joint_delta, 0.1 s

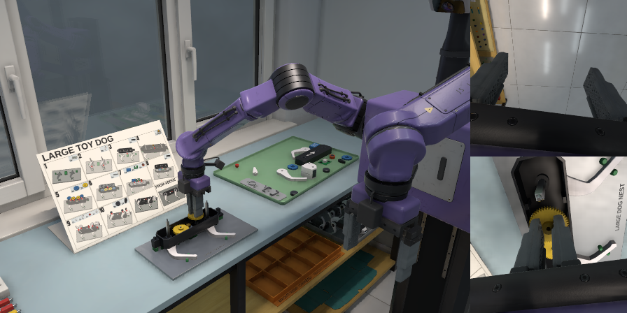R joints 121 -7 -44 95 71 -61 -53, 477 -465 801, 0 0 -100, -12 99 0, 14. L joints 161 1 16 97 15 -77 39, 492 151 1017, 0 0 -100, 0 100 0, 94. Torso joints 658. Base. Camera 1026 476 1461, -54 -73 -41, -80 60 -1

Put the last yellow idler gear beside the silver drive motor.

R499499502504502507494486 B500500500
